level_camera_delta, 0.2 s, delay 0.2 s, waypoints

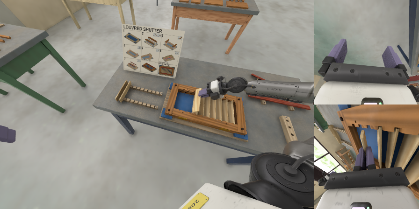R 261 503 363, -67 71 20, 68 70 -21, 5. L -457 296 42, 0 100 0, 84 0 55, 94. Base. Head -33 60. Camera 586, 0 87 50, 100 0 0

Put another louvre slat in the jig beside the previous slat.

R507512499500500500495 L500500500 B500500500 E501500
